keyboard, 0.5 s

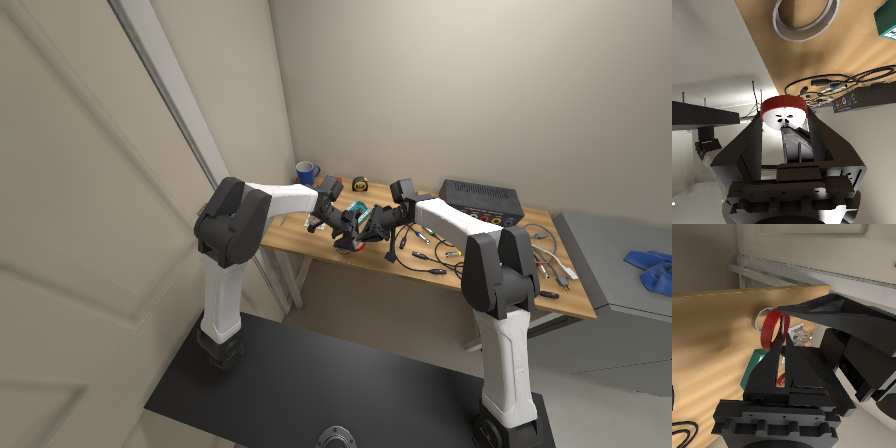R 78 600 423, -68 70 22, -69 -71 14, 6. L 60 617 427, 78 61 -18, 26 -5 96, 61. Camera 1501, 0 78 63, 100 0 0

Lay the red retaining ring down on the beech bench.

R> d17 r17 s11 k1 L> x4
